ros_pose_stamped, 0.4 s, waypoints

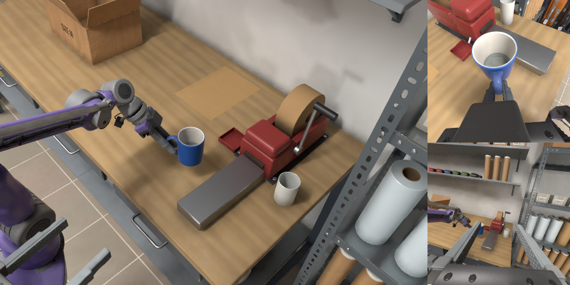R 217 -66 437, 55 83 -7, 83 -55 5, 80. L 302 428 103, 60 -6 -80, -9 -100 0, 14. Camera 388 -335 954, 3 68 -73, 100 1 6
right_pose: {position: {x: 0.2175, y: -0.0658, z: 0.4369}, orientation: {x: -0.636, y: -0.362, z: -0.608, w: 0.308}}
right_gripper: {position: 0.0800}
left_pose: {position: {x: 0.3024, y: 0.4279, z: 0.1034}, orientation: {x: 0.947, y: -0.045, z: 0.318, w: 0.016}}
left_gripper: {position: 0.0139}

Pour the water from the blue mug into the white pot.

right_pose: {position: {x: 0.2170, y: -0.0663, z: 0.4368}, orientation: {x: -0.635, y: -0.362, z: -0.609, w: 0.308}}
left_pose: {position: {x: 0.3726, y: 0.3754, z: 0.1211}, orientation: {x: 0.945, y: 0.010, z: 0.327, w: -0.002}}
left_gripper: {position: 0.0001}
